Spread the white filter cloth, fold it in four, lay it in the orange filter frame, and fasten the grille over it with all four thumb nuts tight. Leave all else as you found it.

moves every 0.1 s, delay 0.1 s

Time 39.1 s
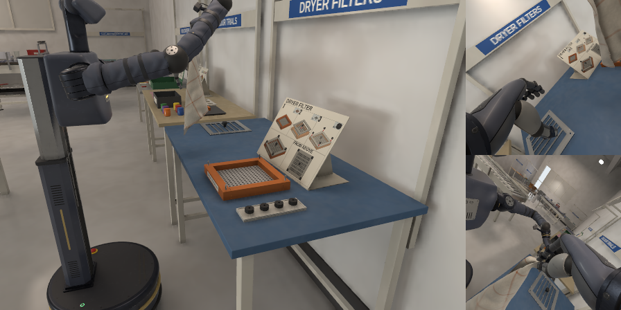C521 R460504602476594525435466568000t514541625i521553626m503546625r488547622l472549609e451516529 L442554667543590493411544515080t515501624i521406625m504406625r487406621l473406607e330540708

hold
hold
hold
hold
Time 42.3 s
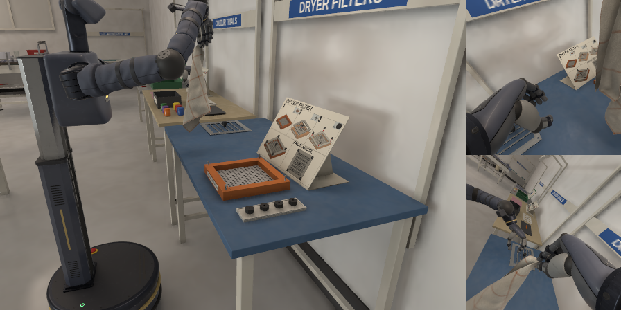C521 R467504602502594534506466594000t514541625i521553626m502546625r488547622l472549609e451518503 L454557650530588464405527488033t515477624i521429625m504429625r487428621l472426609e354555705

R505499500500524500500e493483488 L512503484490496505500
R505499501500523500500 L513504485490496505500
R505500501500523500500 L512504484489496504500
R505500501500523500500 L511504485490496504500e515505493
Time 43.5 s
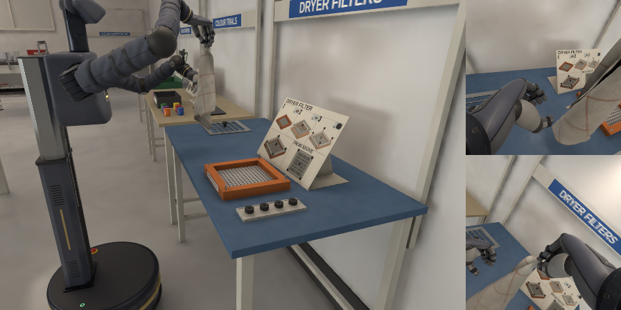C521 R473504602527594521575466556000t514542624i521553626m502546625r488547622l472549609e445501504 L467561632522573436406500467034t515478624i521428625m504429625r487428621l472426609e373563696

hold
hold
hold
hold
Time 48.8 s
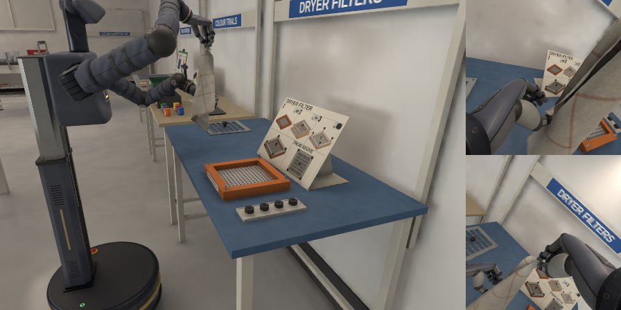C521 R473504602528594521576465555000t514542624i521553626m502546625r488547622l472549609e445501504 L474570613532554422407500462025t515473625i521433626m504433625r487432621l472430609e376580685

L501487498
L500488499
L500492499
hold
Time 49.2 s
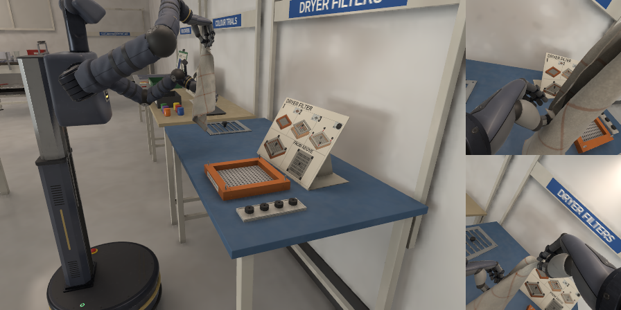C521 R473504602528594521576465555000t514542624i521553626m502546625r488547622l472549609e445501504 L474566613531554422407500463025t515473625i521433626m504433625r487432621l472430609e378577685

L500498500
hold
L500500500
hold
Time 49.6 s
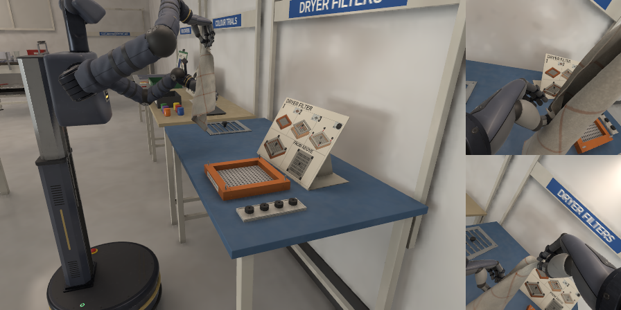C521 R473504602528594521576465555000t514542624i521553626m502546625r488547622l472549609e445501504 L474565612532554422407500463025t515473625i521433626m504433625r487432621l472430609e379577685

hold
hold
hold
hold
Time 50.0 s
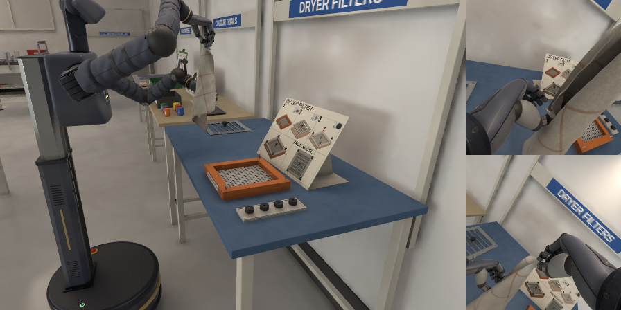C521 R473504602528594521576465555000t514542624i521553626m502546625r488547622l472549609e445501504 L474565612532554422407500463025t515473625i521433626m504433625r487432621l472430609e379577685

hold
L499504500t500503500i500497500m500498500r500498500l500498500
L499508500t500504500i500496500m500496500r500496500l500496500
L499512500
L498514500
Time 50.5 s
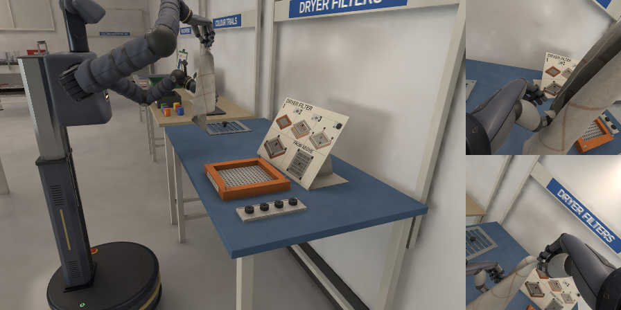C521 R473504602528594521576465555000t514542624i521553626m502546625r488547622l472549609e445501504 L474567612532554422407500463031t515476625i521430626m504430625r487429621l472427610e378578685

L495512499
L494506497
L494500497
L495494497
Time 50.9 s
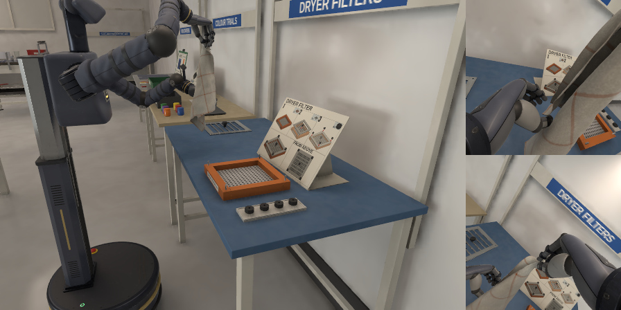C521 R473504602528594521576465555000t514542624i521553626m502546625r488547622l472549609e445501504 L472571612532554422407500463033t514477625i521429626m504429625r487428621l472426609e375580685

L497489498
L499486499
L500488499
L500491499
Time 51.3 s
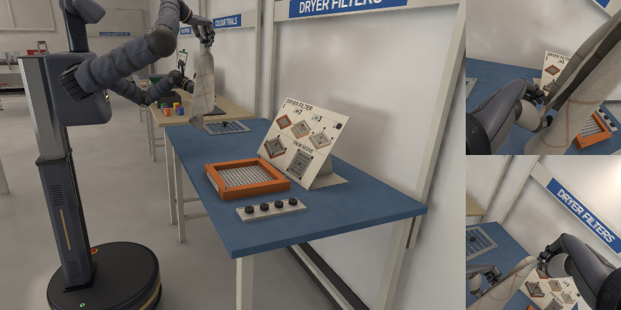C521 R473504602528594521576465555000t514542624i521553626m502546625r488547622l472549609e445501504 L471566611532554422407500463033t514477625i521429626m504429625r487428621l472426609e376579685

L500495500
L500498500
hold
hold
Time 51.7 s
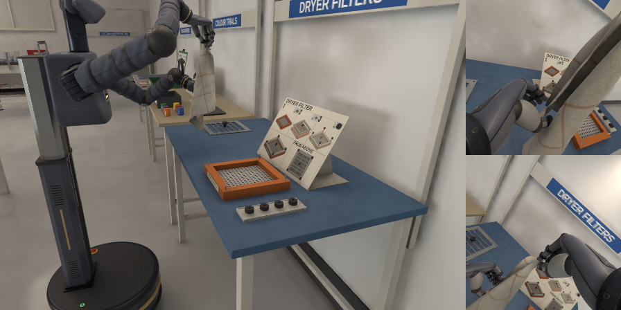C521 R473504602528594521576465555000t514542624i521553626m502546625r488547622l472549609e445501504 L471565611532554422407500463033t514477625i521429626m504429625r487428621l472426609e378578685

hold
hold
hold
hold
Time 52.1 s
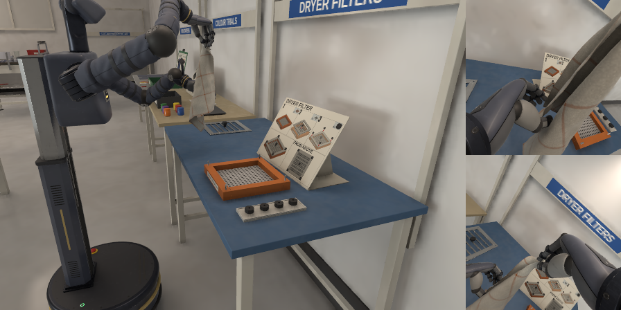C521 R473504602528594521576465555000t514542624i521553626m502546625r488547622l472549609e445501504 L471565611532554422407500463033t514477625i521429626m504429625r487428621l472426609e378578685

hold
hold
hold
hold
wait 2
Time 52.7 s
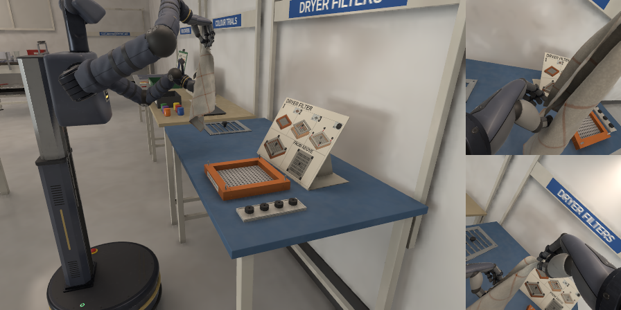C521 R473504602528594521576465555000t514542624i521553626m502546625r488547622l472549609e445501504 L471565611532554422407500463033t514477625i521429626m504429625r487428621l472426609e378578685

hold
hold
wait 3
Lt501493500i500506500m500505500r500505500l500505500
L499499500
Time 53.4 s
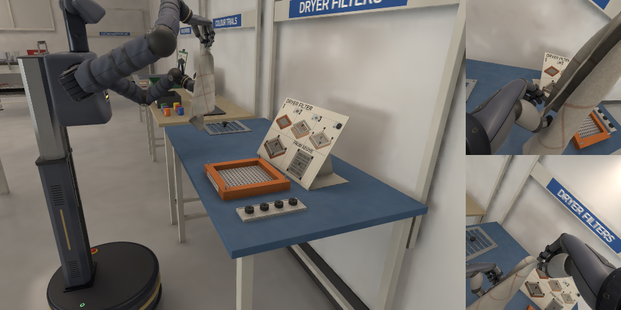C521 R473504602528594521576465555000t514542624i521553626m502546625r488547622l472549609e445501504 L471565611532554422407500463033t514477625i521429626m504429625r487428621l472426609e378578685

L499499499i500506500m500505500
L499499499t500495500i500506500m500505500r500505500l501506500
L498500499t500496500i500506500m500505500l501506500
Lt500496500i500506500m500505500r500505500l500506500
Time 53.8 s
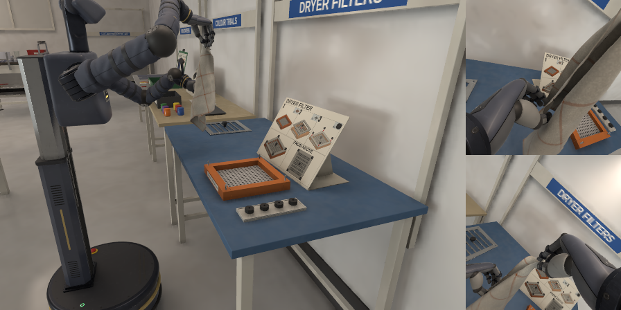C521 R473504602528594521576465555000t514542624i521553626m502546625r488547622l472549609e445501504 L470564611532554422407500463018t515469625i521437626m504436625r487435621l472433610e378578685

L499500500t500495500i500506500m500505500r500505500l500506500
L499499500t499495500i500506500m500505500r500505500l500506500
Lt499495500i500506500m500505500r500505500l500506500
Lt500495500i500507500m500505500r500505500l500506500
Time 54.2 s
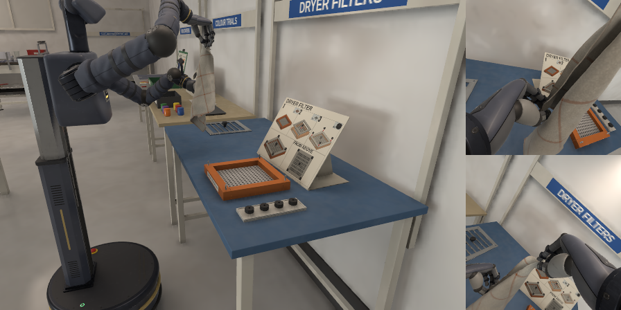C521 R473504602528594521576465555000t514542624i521553626m502546625r488547622l472549609e445501504 L470564611532554422407500463005t515464625i521444626m504442625r487441621l472441610e377578685

Lt500495500i500507499m500505500r500505500l500506500
Lt500495500i500506499m500505500r500505500l500506500
Lt500492499i500506498m500506499r500505500l500506500
Lt500494499i500503499m500506500r500505500
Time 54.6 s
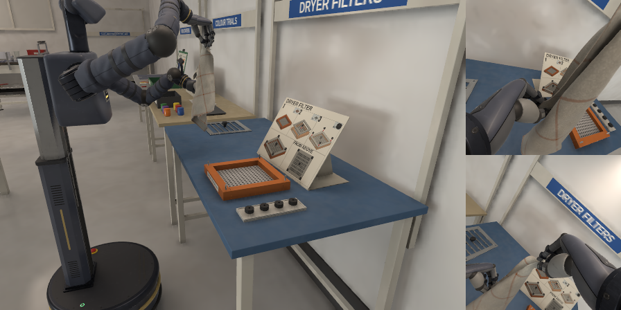C521 R473504602528594521576465555000t514542624i521553626m502546625r488547622l472549609e445501504 L470564611532554422407500463000t514461626i521448626m504448626r487447622l472448610e377578685

Lt501492497i499505498m500502499r500506500
Lt503479492i498512495m501505497
Lt504468485i497518492m501508495
Lt505465483i498520491m501509495
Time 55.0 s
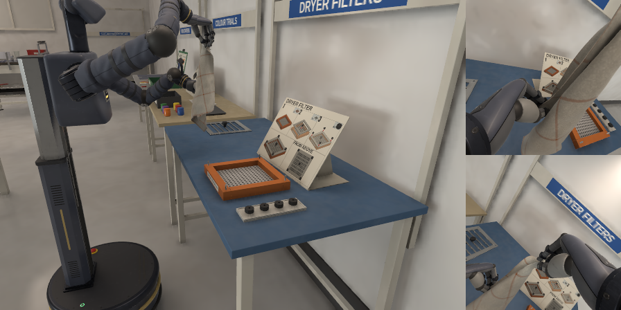C521 R473504602528594521576465555000t514542624i521553626m502546625r488547622l472549609e445501504 L470564611532554422407500463000t514460625i521449626m504449626r487453622l472452610e377578685

hold
hold
hold
Li498519491
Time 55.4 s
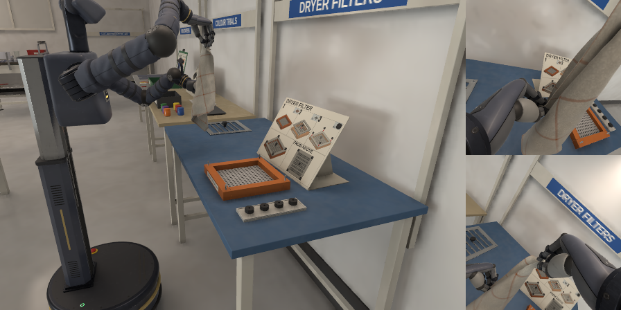C521 R473504602528594521576465555000t514542624i521553626m502546625r488547622l472549609e445501504 L470564611532554422407500463000t513458625i521450626m504449626r487453622l472452610e377578685

hold
hold
hold
hold
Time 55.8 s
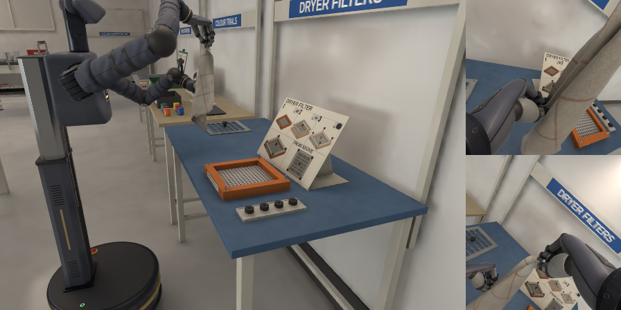C521 R473504602528594521576465555000t514542624i521553626m502546625r488547622l472549609e445501504 L470564611532554422407500463000t514458625i522450626m504448626r487453622l472452610e377578685

hold
hold
hold
hold
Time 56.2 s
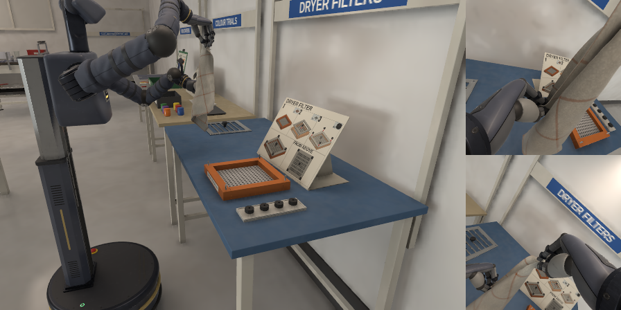C521 R473504602528594521576465555000t514542624i521553626m502546625r488547622l472549609e445501504 L470564611532554422407500463000t514458625i522450626m504448626r487453622l472452610e377578685

hold
hold
R498503497499501501500 L496499502503500501500
R496507494 L492498505506500501500
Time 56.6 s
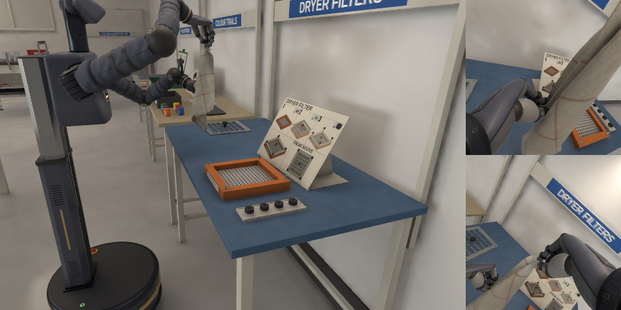C521 R473504602528594520576465555000t514542624i521553626m502546625r488547622l472549609e445501504 L470564611531554422407500463000t514458625i522450626m504448626r487453622l472452610e377578685

R495509493500501501500 L489497508508499501500
R494510491499502501500 L487496510509499502500
R493513489499502502500 L485494512511500502500
R492516488499503502500e498502487 L483493513513500503500
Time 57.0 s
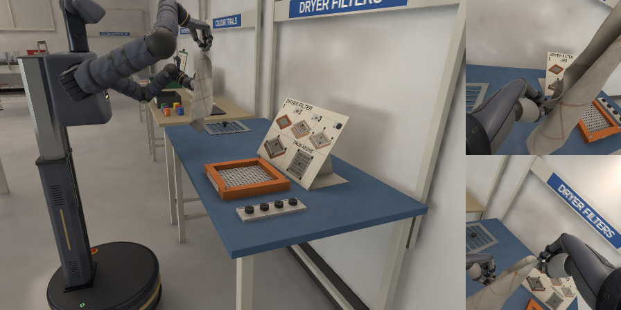C521 R471509598527595518578467554000t514542624i521553626m502546625r488547622l472549609e445502502 L465563615531565430408503462000t514458625i522450626m504448626r487453622l472452610e376574688

R491519486499503502500 L480492515515499503500
R490521484498503502500 L478490516517499503500
R489524483498503503500 L477489517518499504500e499473513
R489525484499504503500 L477488517518499504500
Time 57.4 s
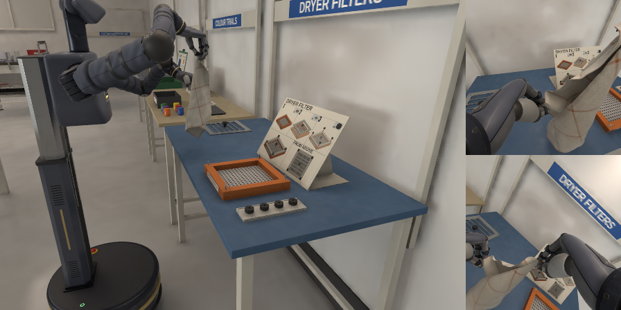C521 R466518592525596516581471551000t514542624i521553626m502546625r488547622l472549609e445504496 L455560623529580448408508462000t514457625i522450626m504448626r487453622l472452610e375566693

R489527485499504503500 L477486516518500504500
R489528486498503502500 L478486514518500504500
R488529487498503502500 L478486513518499504500
R488528489498504503500 L479486512517499503500
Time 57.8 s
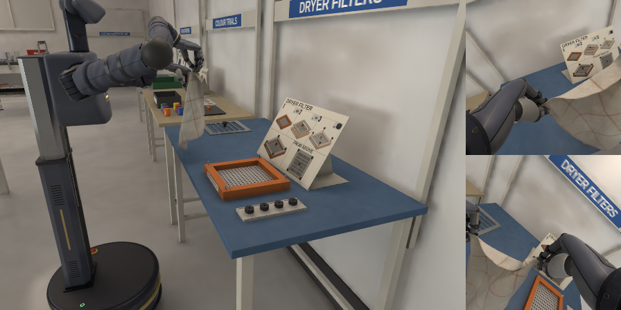C521 R461530585522597513585474547000t514542624i521553626m502546625r488547622l472549609e445509490 L445555631525593472408514464000t514457625i522450626m504448626r487453622l472452610e376554697

R489525490498504503500 L482486510516500503500
R490522493499503502500 L484488508514499503500e506475501
R491519494499502501500 L486490506512499503500e502471503
R492517495499502501500 L489492505510500503500e499475504
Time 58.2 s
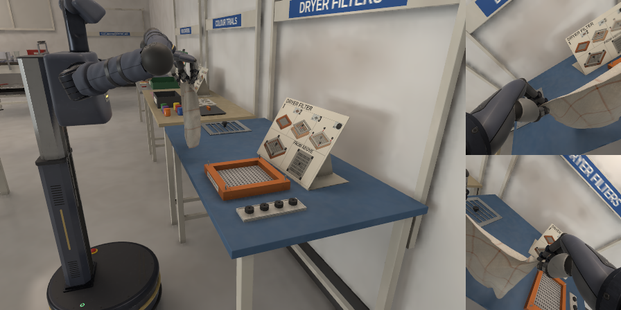C521 R456541581519598510588478543000t514542624i521553626m502546625r488547622l472549609e445513488 L437549636522598495408519466000t514457624i522450626m504448626r487453622l472452610e379544698

R494513496499501502500 L491494504508500502500e500479500
R495510497499501502500 L492495503506500501500e500484499
R497506498 L496497502504500501500e501491500
hold
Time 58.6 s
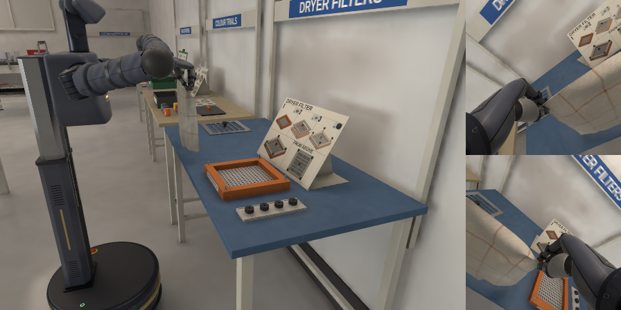C521 R454547579518598508589481541000t514542624i521553626m502546625r488547622l472549609e445515487 L433547638519598506407520468000t514457624i522450626m504448626r487453622l472452610e378535699

L500500500
hold
hold
hold
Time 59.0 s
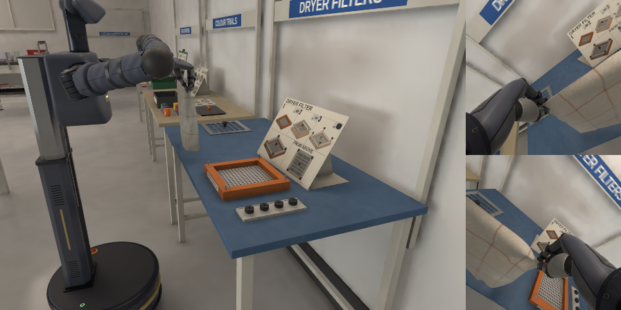C521 R454547579518598508589481541000t514542624i521553626m502546625r488547622l472549609e445515487 L433547638519598507407520468000t514457624i522450626m504448626r487453622l472452610e378534699

hold
hold
hold
hold
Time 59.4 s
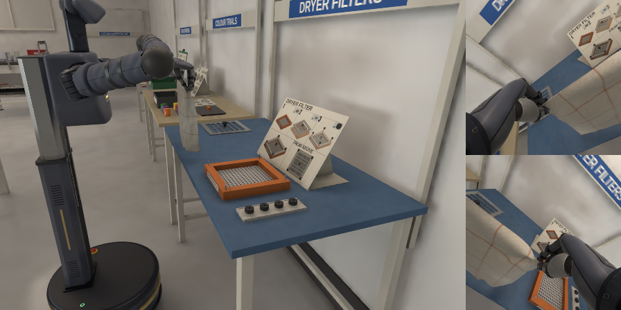C521 R454547579518598508589481541000t514542624i521554626m502546625r488547622l472549609e445515487 L433547638519598507407520468000t514457624i522450626m504448626r487453622l472452610e378534699

hold
hold
hold
hold
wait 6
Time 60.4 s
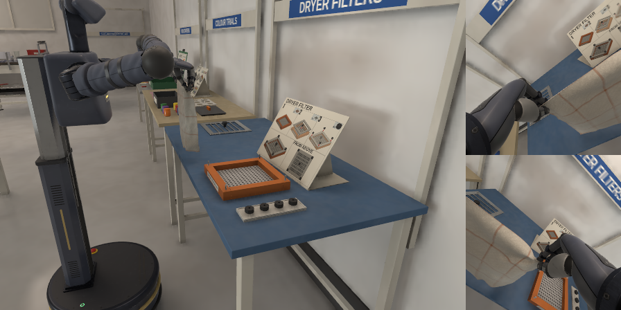C521 R454547579518598508589481541000t514542624i521554626m502546625r488547622l472549609e445515487 L433547638519598507407520468000t514457624i522450626m504448626r487453622l472452610e378534699

hold
hold
hold
hold
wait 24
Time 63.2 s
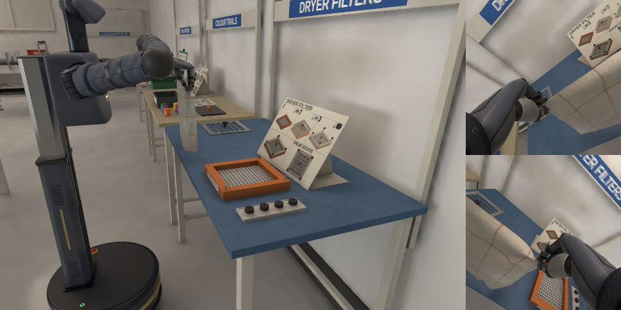C521 R454547579518598508589481541000t514542624i521554626m502546625r488547622l472549609e445515487 L433547638519598507407520468000t514457624i522450626m504448626r487453622l472452610e378534699

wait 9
R499501500500503499500 L499501499
R499503499500507499500 L498503499e496497503
R498505499500510500500e502493511 L498505500e494494503
R497506500500512500500 L497506500e494495503
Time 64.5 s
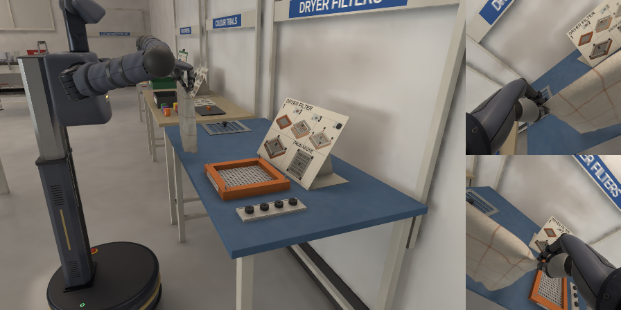C521 R453548579519598507592480535000t514542624i521554626m502546625r488547622l472549609e446515489 L433548638519598507407520468000t514457624i522450626m504448626r487453622l472452610e378534699

R497507500500515500500 L496507500e494497503
R498508499500517500500e503489522 L498508500e493497503
R501511500500516500500e501485520 L501511502e492498503
R505514501500513500500e499487518 L504514503e494502503
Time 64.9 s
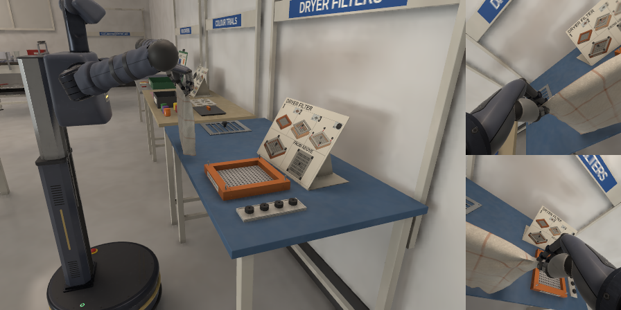C521 R453551578520598503597480513000t514542624i521554626m502546625r488547622l472549609e447511497 L432551638519598507407520468000t514457624i522450626m504448626r487453622l472452610e375532701

R510517503499510500500e502497514 L509518504
R515520505499507500500e504506513 L515521505
R521525507500504500500 L521524507
R525528508 L525527509
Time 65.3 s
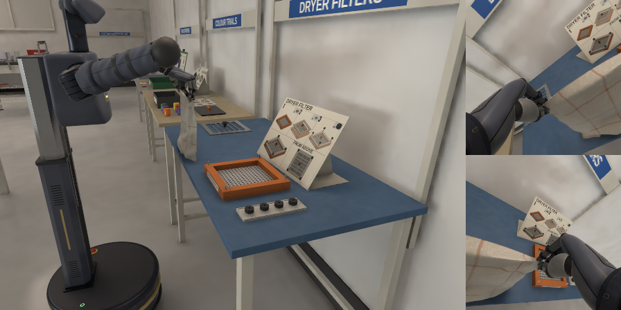C521 R458559580520598499598480499000t514543624i521554626m503543624r488547622l472549609e448509504 L437560640519598507407520468000t514457624i522450626m504448626r487453622l472452610e373535701

R527529509500500501500 L527529510499500501500
R529530510500500502500 L529530511499500501500
R530532511501500502500 L530532512499500502500
R531534511501500502500e504518506 L531533511499500502500
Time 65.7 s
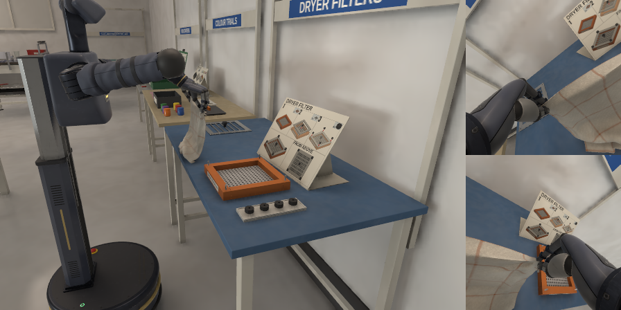C521 R470573584518598499598482498000t514543624i522554627m503543624r488547622l472549609e451517506 L449573644516598506407517468000t514457624i522450626m504448626r487453622l472452610e373542701

R532534511500500503500e504518508 L532534511499500502500
R533534511500499503500e503518510 L532534512499500503500
R533535511501499503500 L533535512499500503500
R532534511501500503500 L533535512499500502500
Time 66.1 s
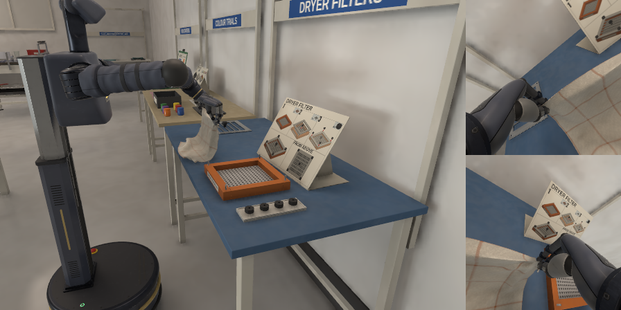C521 R484588589513599499599487498000t514543624i522554627m503543624r488547622l472549609e453525510 L463588649511599504406512468000t514457624i522450626m504448626r487453622l472452610e377548698

R532534511500500503500 L532534511499500502500
R532534511500500503500 L532533511499500503500
R531532510501500503500e500517519 L531532511499500503500
R529530510501499502500 L529530510499500503500
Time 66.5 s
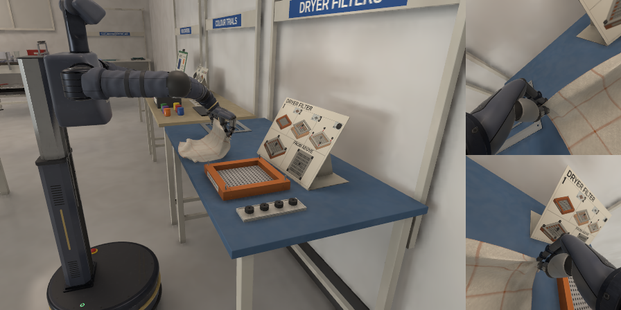C521 R498603594507600499600493498000t514543624i522554627m503543624r488547622l472549609e454535517 L478603654506600502406507468000t514457624i522450626m504448626r487453622l472452610e384555693

R526528509501499502500 L526528509498500504500
R523526508500500502500 L523526509498500505500
R520522507500500502500 L521522508498499505500
R518520506501500502500 L519520507498499506500
